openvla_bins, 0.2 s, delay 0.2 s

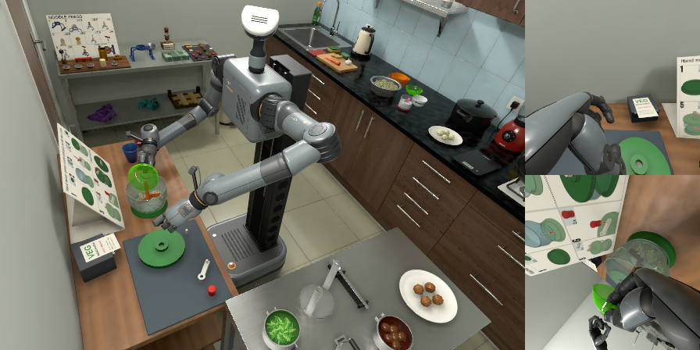R -483 -44 1324, 25 21 -94, -8 98 20, 0, tips 16 40 124, 24 55 125, 6 53 125, -13 42 57. L -309 150 1087, -48 42 77, 62 -47 64, 21, tips 17 -20 107, 26 -72 109, 6 -44 75, -13 -40 66. Base. Camera 1892, 12 -74 -66

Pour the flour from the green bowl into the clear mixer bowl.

132 126 124 135 114 134 0 128 128 128 128 128 128 128 128 128 128 128 128 128 128 128 128 128 128 56 128 128 128 128 128 128 128 128 128 128 128 128 128 128 128
